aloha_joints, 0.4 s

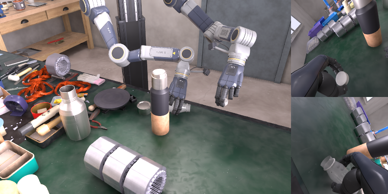R joints -25 52 -54 51 1 -98 80, 506 71 18, -10 -23 -97, 92 -39 0, 41, tips 15 19 124, 23 74 125, 6 76 125, -10 40 65, -22 39 59. L joints 28 62 -45 53 62 -73 -38, 661 200 135, 0 0 -100, -70 71 0, 35, tips 16 -21 125, 24 -71 125, 6 -70 125, -10 -41 62, -21 -40 57. Torso joints 555. Camera 1317 -234 646, -82 17 -55, 24 97 -5
[0.483, 1.088, -0.789, 0.933, 1.087, -1.273, -0.665, 0.36, 0.016, -0.021, 0.125, 0.024, -0.071, 0.125, 0.006, -0.070, 0.125, -0.010, -0.041, 0.062, -0.021, -0.040, 0.057, -0.443, 0.903, -0.935, 0.886, 0.020, -1.717, 1.394, 0.42, 0.015, 0.019, 0.124, 0.023, 0.074, 0.125, 0.006, 0.076, 0.125, -0.010, 0.040, 0.065, -0.022, 0.039, 0.059, 0.555]

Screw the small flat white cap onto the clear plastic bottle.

[0.483, 1.088, -0.789, 0.933, 1.087, -1.273, -0.664, 0.21, 0.016, -0.023, 0.124, 0.023, -0.069, 0.125, 0.007, -0.069, 0.125, -0.010, -0.040, 0.063, -0.021, -0.040, 0.058, -0.442, 0.903, -0.935, 0.887, 0.020, -1.718, 1.394, 0.17, 0.017, 0.052, 0.114, 0.022, 0.055, 0.121, 0.005, 0.055, 0.120, -0.010, 0.040, 0.061, -0.021, 0.040, 0.055, 0.555]
